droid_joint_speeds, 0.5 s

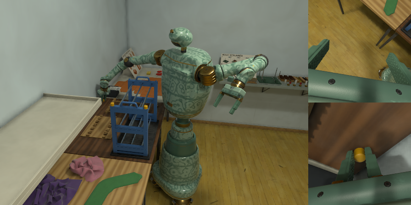R joints 68 65 -117 44 -85 47 -128, 368 -700 19, 2 -24 -97, 99 13 -1, 21. L joints 72 145 -61 129 139 -60 -12, 243 526 442, 63 0 -78, -18 -97 -15, 110. Torso joints 386. Base. Camera 1157 1158 1004, -53 -71 -46, -81 59 2

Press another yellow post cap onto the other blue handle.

[0.68, 0.42, -0.17, 0.83, -0.78, 0.45, 0.60, 1.00, 0.00, 0.00, 0.00, 0.00, 0.00, 0.00, 0.00, 0.00, 0.000, 0.000, 0.000, 0.000]
